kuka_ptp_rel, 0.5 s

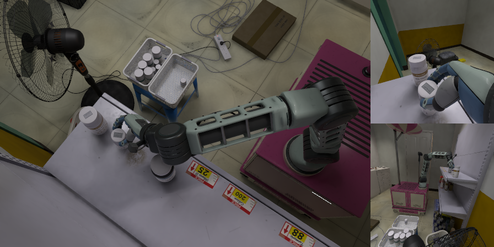R joints 61 14 22 78 128 -55 -60, 707 -636 1170, 54 -44 -72, -62 -78 0, 34, tips 12 14 105, 20 61 105, 5 61 105, -9 36 47, -18 35 43. Camera 788 -322 2000, -24 -20 -95, -56 83 -3

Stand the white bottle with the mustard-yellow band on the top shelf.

PTP_REL {A1 -0.02, A2 0.10, A3 -0.01, A4 -0.17, A5 0.00, A6 -0.05, A7 -0.06}
GRIP(41.4)
SET_thumb({thumb_x -2.1, thumb_y -28.9, thumb_z 6.1})
SET_index({index_x 2.1, index_y 16.4, index_z 3.2})
SET_middle({middle_x 1.0, middle_y 16.5, middle_z 4.5})
